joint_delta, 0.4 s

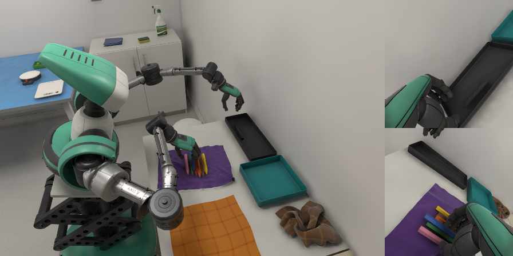R joints 102 48 -75 141 55 -104 92, 451 -95 54, 0 0 -100, 99 -13 0, 30, tips 15 24 124, 21 69 125, 4 70 125, -12 70 122, -27 72 109. L joints 115 30 -80 75 72 -70 31, 719 93 120, 0 0 -100, -96 27 0, 36, tips 15 -21 124, 21 -72 125, 4 -72 125, -13 -73 122, -28 -75 110. Torso joints 87. Base. Camera 333 -831 802, 15 77 -63, 97 -24 -5

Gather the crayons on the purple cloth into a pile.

R488491488525485483533502t500499500i500502500m500501500r500500500l500500500 L500500500500500500500501t500500500m500500500r500500500l500500500 B500500500
